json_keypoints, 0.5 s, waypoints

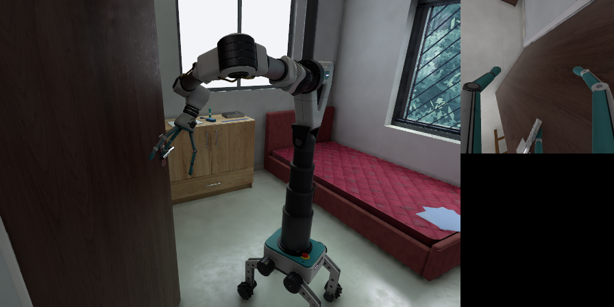R -279 -614 1021, -7 -54 -84, -78 -50 38, 175, tips 0 -95 199, 82 47 200, -84 53 198. Base. Camera 515 -1159 1404, -61 71 -35, 75 66 0
{"arm": {"points": [-270.5, -549.8, 1121.6, -203.2, -565.1, 983.3, -354.4, -662.9, 1057.8], "thumb": [0.0, -95.3, 199.3], "index": [82.1, 47.3, 199.6], "middle": [-83.8, 53.4, 197.7]}, "base": [0.0, 0.0, 0.000]}

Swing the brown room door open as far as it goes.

{"arm": {"points": [-137.6, -516.2, 1121.7, -68.5, -502.6, 984.3, -218.7, -615.1, 1035.3], "thumb": [0.0, -95.3, 199.6], "index": [82.3, 47.6, 199.5], "middle": [-81.4, 42.5, 200.5]}, "base": [0.2, 0.2, 0.000]}
